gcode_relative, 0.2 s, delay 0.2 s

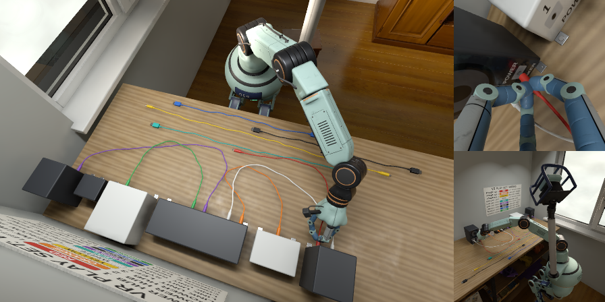R 664 411 832, 65 1 -76, -76 -1 -65, 0, tips 0 -3 141, 9 2 145, -10 2 144. Base. Camera 794 190 1649, -38 -18 -91, -31 95 -6

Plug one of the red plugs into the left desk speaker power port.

G91 G1 X3.7 Y-0.2 Z-0.2 A0.0 B0.0 C0.0 S26.6
